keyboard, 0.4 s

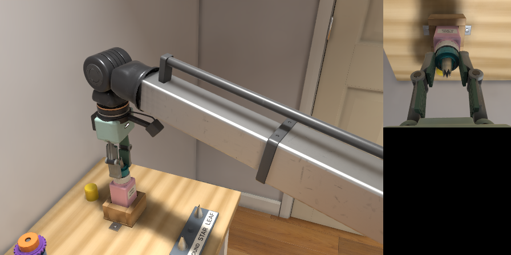R -153 485 632, 0 100 0, -33 0 -94, 33. Base. Camera 1449, 0 52 85, 100 -1 0

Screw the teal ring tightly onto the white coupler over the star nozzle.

> z10
